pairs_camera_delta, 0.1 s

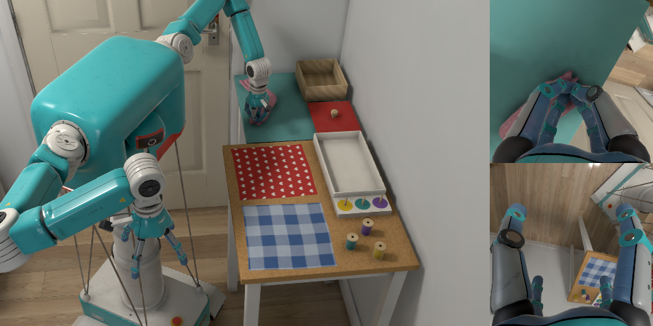R -194 183 1209, -3 74 67, 41 -60 68, 126, tips 0 -73 123, 72 0 123, 0 72 123, -72 0 123. L 42 -162 2060, -3 74 67, -36 62 -70, 0, tips 0 3 123, 6 0 123, 0 -9 122, -7 0 118. Base. Camera 1282, 3 -74 -67

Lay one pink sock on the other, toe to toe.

R: position x=+0 y=+0 z=+0 thumb thumb_x=+0 thumb_y=+0 thumb_z=+0 index index_x=+0 index_y=+0 index_z=+0 middle middle_x=+0 middle_y=+0 middle_z=+0 ring ring_x=+0 ring_y=+0 ring_z=+0 | L: position x=+0 y=+0 z=+0 grip=+9 thumb thumb_x=+0 thumb_y=+13 thumb_z=+0 index index_x=+8 index_y=+0 index_z=+0 middle middle_x=+0 middle_y=-6 middle_z=+0 ring ring_x=-8 ring_y=+0 ring_z=+4 | base forward=+0 left=+0 turn_left=+0.0
